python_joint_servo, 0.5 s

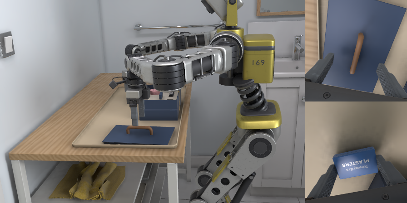R joints 80 34 -84 89 -99 89 -75, 488 -151 45, 0 0 -100, -78 -63 0, 75. L joints 90 67 -93 125 -92 87 -120, 353 255 78, 0 0 -100, 2 -100 0, 83. Torso joints 350. Base. Camera -18 1411 534, 25 -92 -31, -97 -25 -5
right.servo_j([1.388, 0.596, -1.472, 1.552, -1.725, 1.562, -1.304])
right.gripper.move(0.075)
left.servo_j([1.563, 1.170, -1.625, 2.186, -1.609, 1.525, -2.100])
left.gripper.move(0.083)
torso.move(0.350)
base.move(0.000, 0.000, 0.000)

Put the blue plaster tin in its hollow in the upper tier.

right.servo_j([1.543, 0.532, -1.421, 1.651, -1.595, 1.708, -1.361])
right.gripper.move(0.071)
left.servo_j([1.561, 1.170, -1.626, 2.185, -1.612, 1.523, -2.101])
torso.move(0.351)
